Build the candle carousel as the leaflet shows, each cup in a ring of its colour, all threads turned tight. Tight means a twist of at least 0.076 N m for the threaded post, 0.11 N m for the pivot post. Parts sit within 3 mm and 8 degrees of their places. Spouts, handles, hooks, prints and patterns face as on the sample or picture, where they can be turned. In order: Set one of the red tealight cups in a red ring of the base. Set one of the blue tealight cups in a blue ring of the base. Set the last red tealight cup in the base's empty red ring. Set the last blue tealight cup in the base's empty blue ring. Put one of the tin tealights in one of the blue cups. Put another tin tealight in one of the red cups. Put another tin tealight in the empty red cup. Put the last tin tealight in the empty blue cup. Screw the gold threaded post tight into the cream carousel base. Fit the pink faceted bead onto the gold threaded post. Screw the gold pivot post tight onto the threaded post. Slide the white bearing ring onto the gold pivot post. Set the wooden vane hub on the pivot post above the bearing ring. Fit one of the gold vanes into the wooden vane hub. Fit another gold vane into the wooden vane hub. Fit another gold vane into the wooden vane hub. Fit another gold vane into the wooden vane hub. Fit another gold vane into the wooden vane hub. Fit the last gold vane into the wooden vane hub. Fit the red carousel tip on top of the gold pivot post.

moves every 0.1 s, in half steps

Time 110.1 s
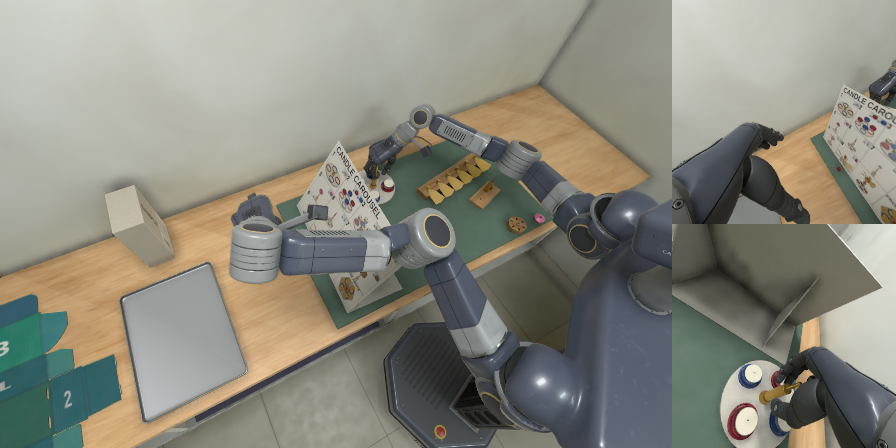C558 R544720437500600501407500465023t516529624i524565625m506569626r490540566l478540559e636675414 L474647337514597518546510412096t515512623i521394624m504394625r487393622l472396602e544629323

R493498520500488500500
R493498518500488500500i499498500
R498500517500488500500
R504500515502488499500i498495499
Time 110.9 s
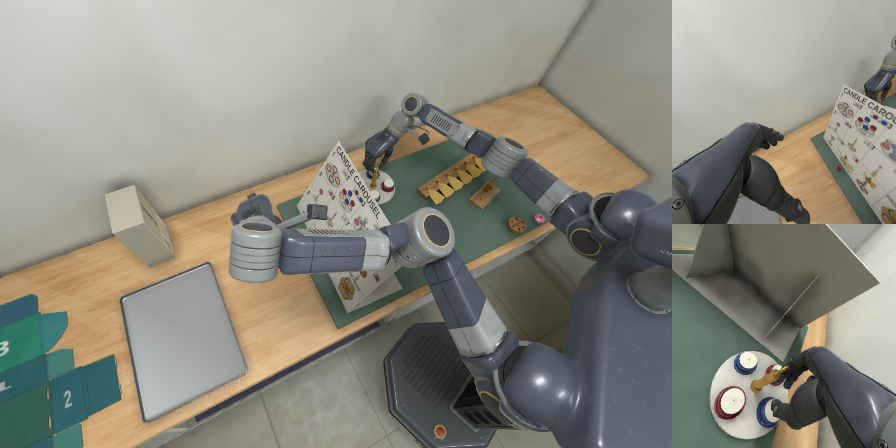C558 R543721444500600500413500451022t515528624i523565625m506565625r490540566l478540559e623669411 L474648338514597518546510412096t515512623i521394624m504394625r487393622l472396602e544629323

hold
hold
R481498472i500497500
R464496452
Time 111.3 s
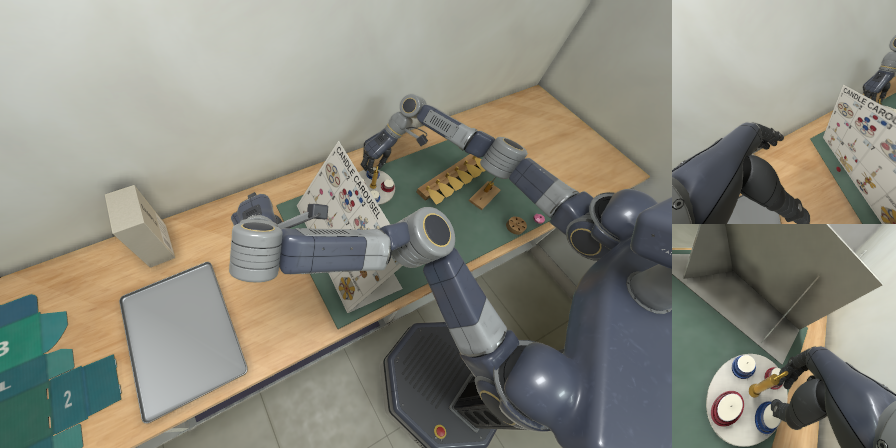C558 R540720440500600500413500451020t515528624i523562625m506565625r490540566l478540559e623669410 L474647338514597518546510412096t515512623i521394624m504394625r487393622l472396602e544629323

R482496456
R509498476i501502500
R514500479i501503500e527508510
R509500476t504503500
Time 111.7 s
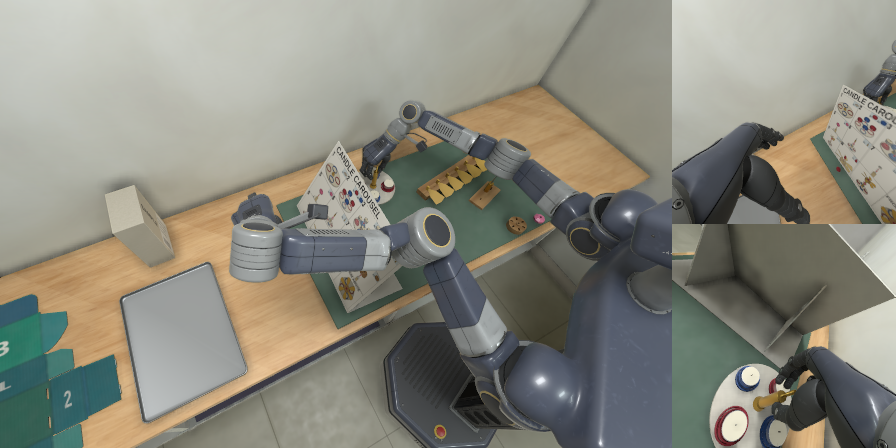C558 R541721435500600500413500451024t513525624i524564625m506565625r490540566l478540559e627672412 L474648338514597518546510412096t515512623i521394624m504394625r487393622l472396602e544629323

R523498488
R535498506t503505500i500501501
R523498520t501502500
R501498524t499500500
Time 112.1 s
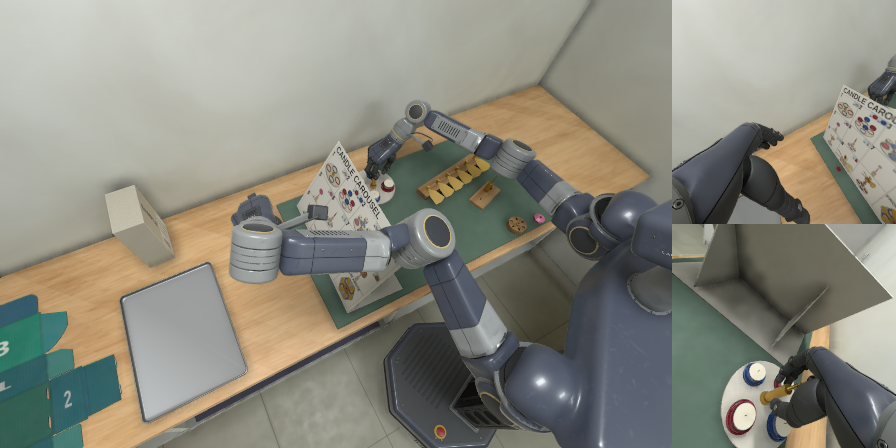C558 R544720437500600500413500450023t516529624i524565626m506569626r490540566l478540559e632673413 L474647337514597518546510412096t515512623i521394624m504394625r487393622l472396602e544629322

R492500523
R492498516m500496499
R495498514i499497499
R501498514
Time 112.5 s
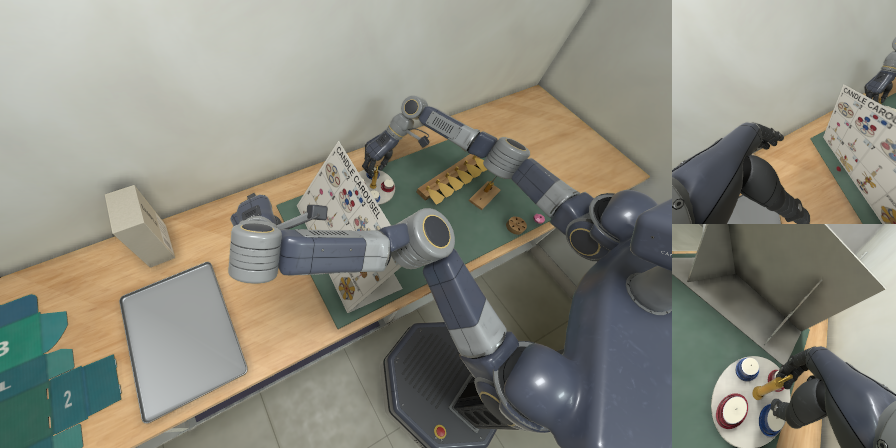C558 R542720441500600500413500450023t515529624i525569626m506565625r490540566l478540559e626670411 L474648337514597518546510412096t515512623i521394624m504394625r487393622l472396602e544629323

R505498514i499494498m500501500
R504500509i499493498
R485500484i499492498
R470498460i499492498
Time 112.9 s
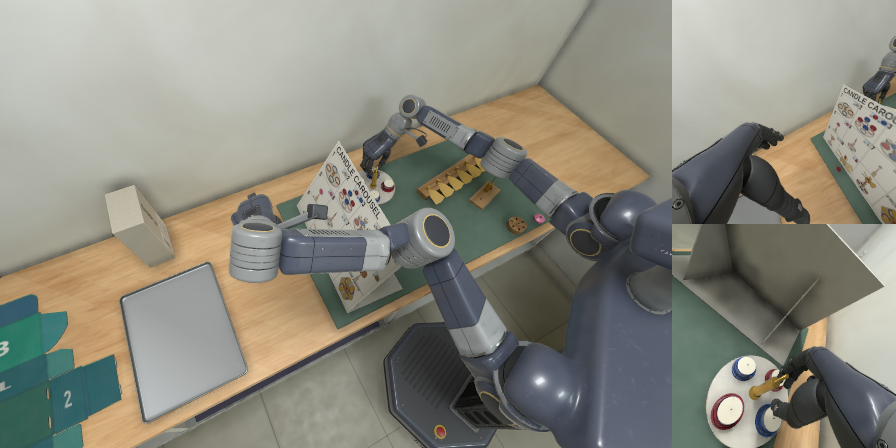C558 R540720440500600500413500451021t515529624i523563625m506566625r490540566l478540559e623669410 L474648338514597518546510412096t515512623i521394624m504394625r487393622l472396602e544629323

R485498464i499497499
R509498478i500502501
R514498479
R511498474t503502500i501503501e522508506
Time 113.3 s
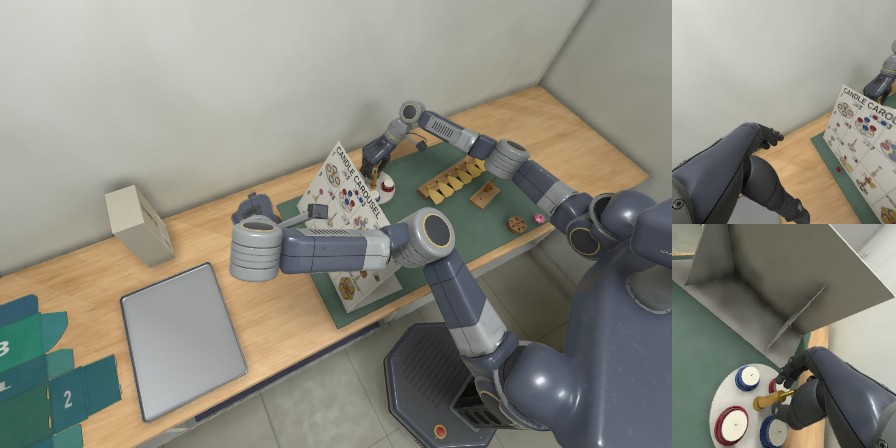C558 R541721435500600500413500451025t513525625i523564625m506566625r490540566l478540559e627672411 L474647338514597518546510412096t515512623i521394624m504394625r487393622l472396602e544629323

R523498488t504504499e524504509
R535498506t503505499e529504508
R523500520t501502500
R501500524t499500500m500499500
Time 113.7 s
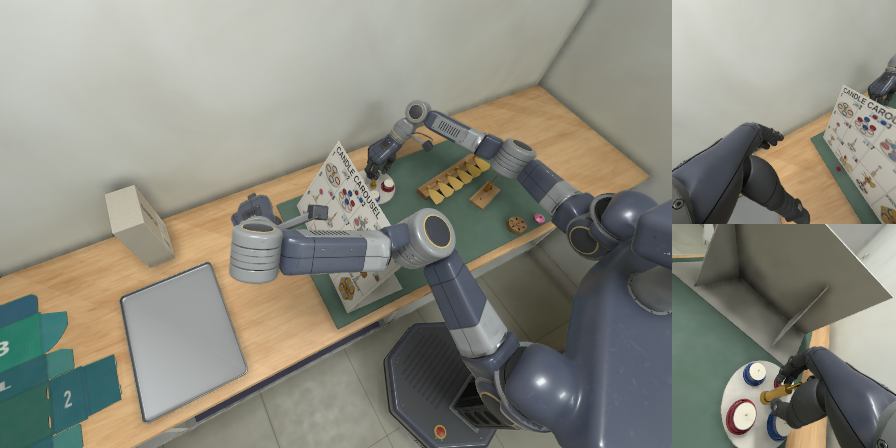C558 R545720436500600500413500450022t516529624i524565625m507569626r490540566l478540559e632673413 L474647337514597518546510412096t515512623i521394624m504394625r487393622l472396602e544629323

R492500523t499499500
R491498514m500495499
R495498514m500498500
R501498514i499496499
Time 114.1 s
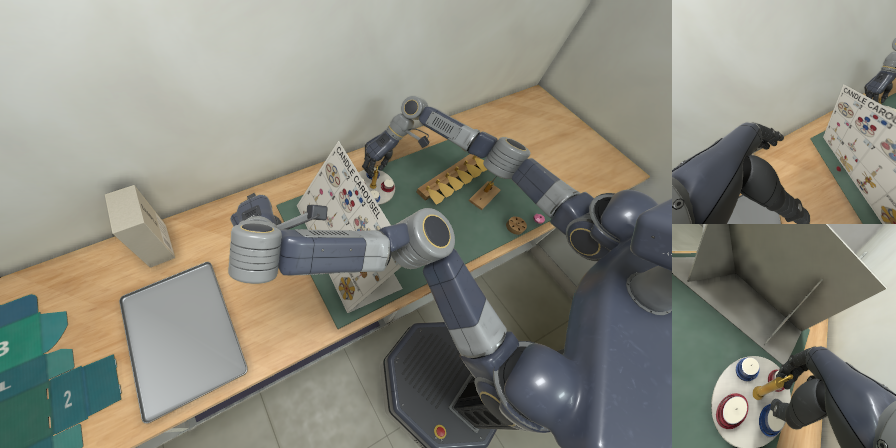C558 R542721441500600500413500450023t515528624i525569626m506565625r490540566l478540559e626670411 L474648337514597518546510412096t515512623i521394624m504394625r487393622l472396602e544629323

R505498514i498494499m500501500
R504498509
R485500484i499492499
R469498458i500493499
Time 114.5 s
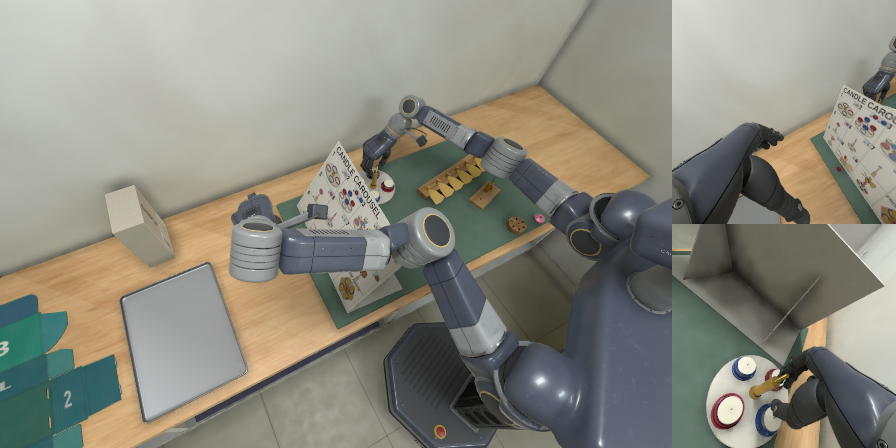C558 R540721440500600500413500451021t515528624i523563625m506565625r490540566l478540559e623669410 L474647338514597518546510412096t515512623i521394624m504394625r487393622l472396602e544629323

R484498462i500497499
R509498478i500502500
R514498479t502502500
R512498476t503503500i501503501
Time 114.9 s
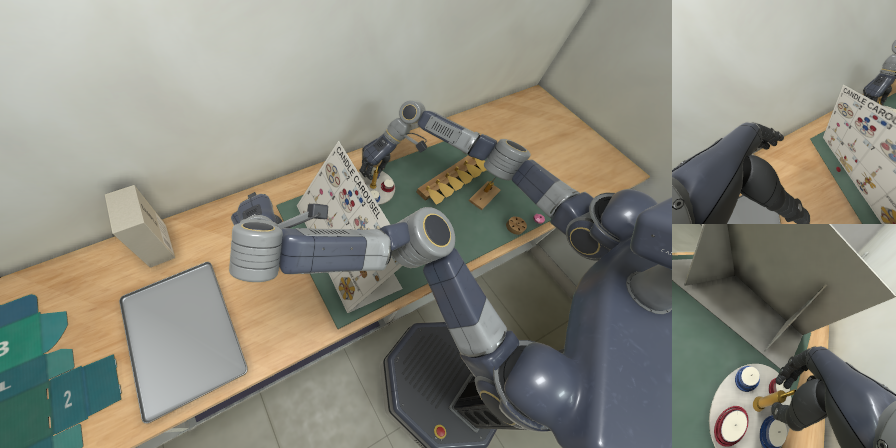C558 R540721435500600500413500451025t513525625i523564625m506566625r490540566l478540559e627672411 L474647338514597518546510412096t515512623i521394624m504394625r487393622l472396602e544629323

R523498488t504504500
R535498506t503505499e530500510
R523500520t501502500
R500498527t499500500
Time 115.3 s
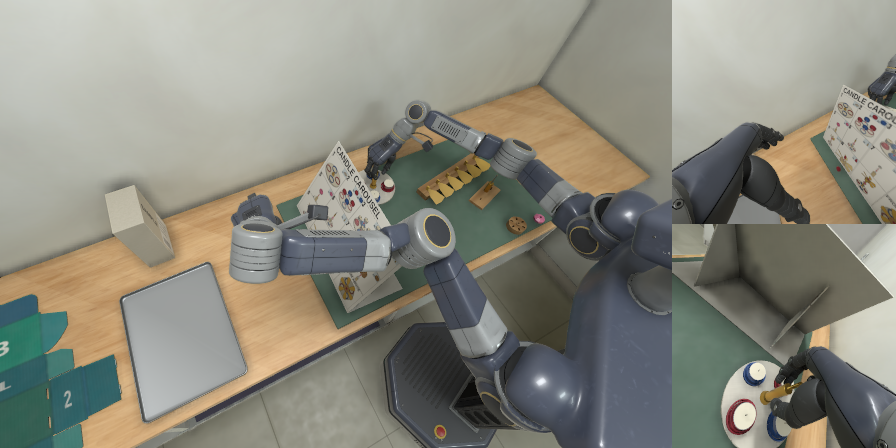C558 R544721437500600500413500450023t516529624i524565626m507569626r490540566l478540559e632673413 L474647337514597518546510412096t515512623i521394624m504394625r487393622l472396602e544629323

R492500523m500496499
R491500512m500495499
R495498506m500498500
Ri498496499
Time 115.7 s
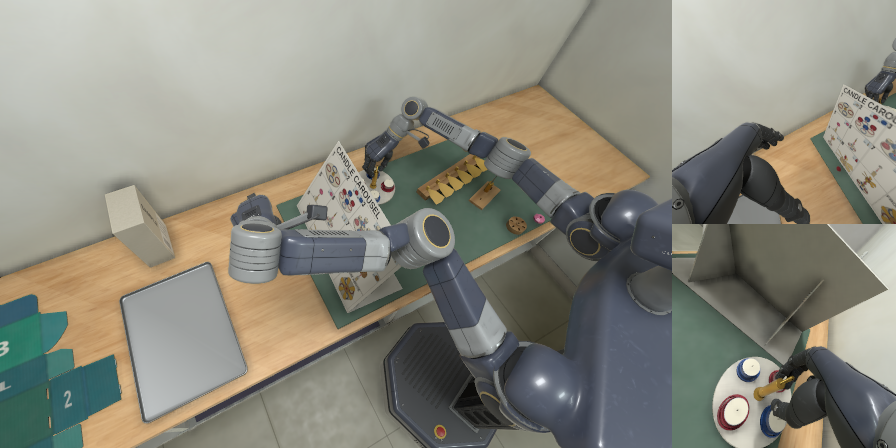C558 R542721440500600500413500451023t515529624i525569626m507564625r490540566l478540559e626671412 L474648337514597518546510412096t515512623i521394624m504394625r487393622l472396602e544629323

R503498500501500502500m500501500
Ri498495498
Ri499494498
Ri499493498
hold
Ri500493498
Ri500492498
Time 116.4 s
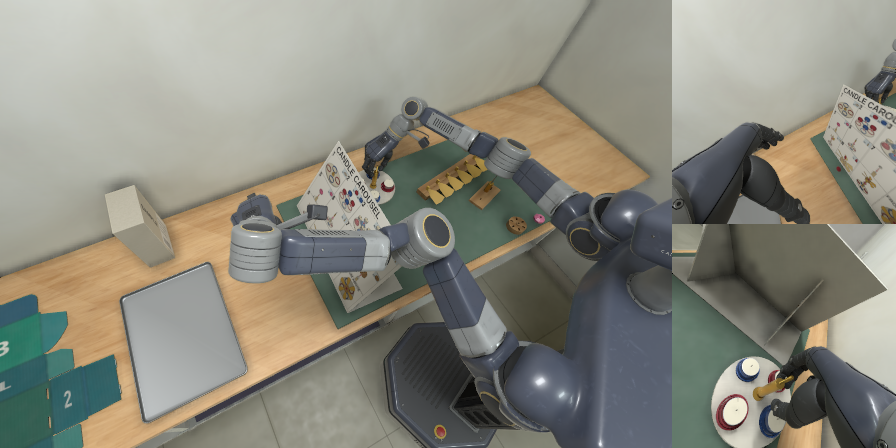C558 R542721440500600500413500450023t515529624i523568625m507565625r490540566l478540559e626671412 L474648337514597518546510412096t515512623i521394624m504394625r487393622l472396602e544629323

R504498505
R506496511i499492498
R508496514i499491498
hold
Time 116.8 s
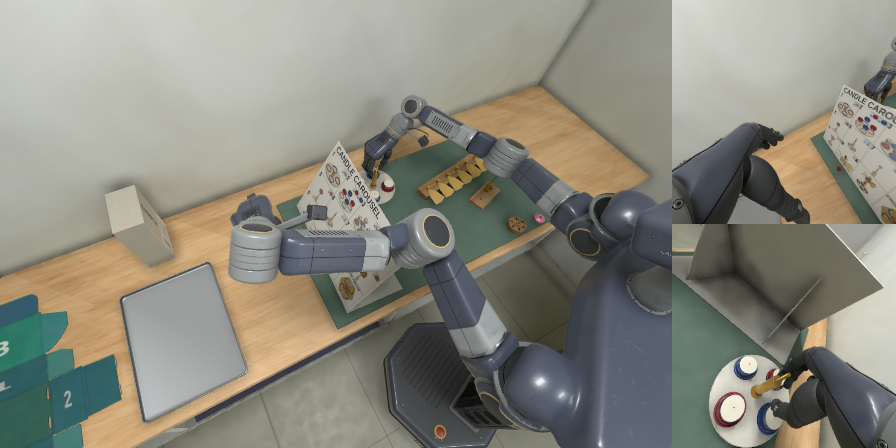C558 R542720442499600500413500451023t515529624i524568625m507565625r490540566l478540559e624670411 L474648337514597518546510412096t515512623i521394624m504394625r487393622l472396602e544629323

R488498484i499490498
R470498460
R484498462
R509498478i500503501
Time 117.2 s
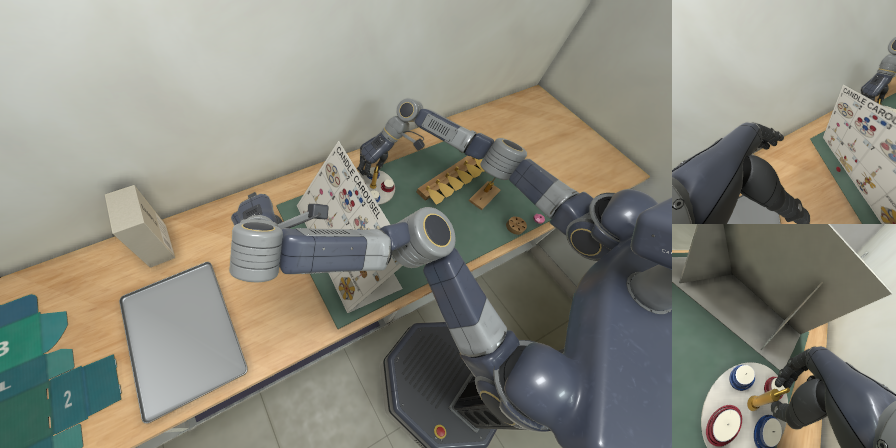C558 R539720437500600501413500451020t513527625i523558624m507565625r490540566l478540559e624671410 L474647338514597518546510412096t515512623i521394624m504394625r487393622l472396602e544629323

R514498479i500506502
R509498476t503503499i501506501
R522498489t504504499
R536498505t503506499i500502500
